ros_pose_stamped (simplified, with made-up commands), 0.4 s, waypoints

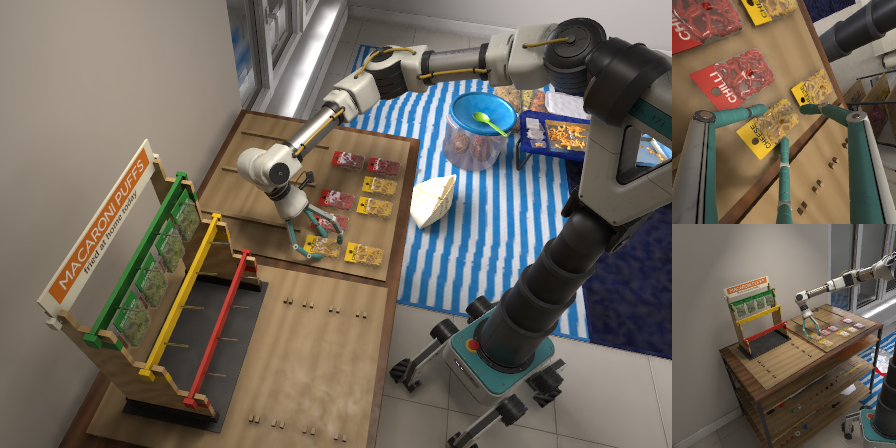R 441 -394 37, -40 41 -82, 34 90 29, 60, tips 0 -37 199, 30 17 199, -32 20 199. Base. Camera 844 189 1020, -37 -50 -79, -83 55 4
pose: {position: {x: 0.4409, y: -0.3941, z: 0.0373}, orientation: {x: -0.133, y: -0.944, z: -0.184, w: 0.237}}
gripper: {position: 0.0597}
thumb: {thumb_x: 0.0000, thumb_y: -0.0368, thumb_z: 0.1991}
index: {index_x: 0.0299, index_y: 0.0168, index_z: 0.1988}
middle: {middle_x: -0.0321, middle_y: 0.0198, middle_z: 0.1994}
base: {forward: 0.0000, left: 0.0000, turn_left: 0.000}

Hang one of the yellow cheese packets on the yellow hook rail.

pose: {position: {x: 0.4421, y: -0.3937, z: 0.0755}, orientation: {x: -0.133, y: -0.944, z: -0.185, w: 0.237}}
gripper: {position: 0.0556}
thumb: {thumb_x: 0.0000, thumb_y: -0.0342, thumb_z: 0.1989}
index: {index_x: 0.0290, index_y: 0.0170, index_z: 0.1990}
middle: {middle_x: -0.0306, middle_y: 0.0162, middle_z: 0.1993}
base: {forward: 0.0000, left: -0.0001, turn_left: 0.000}
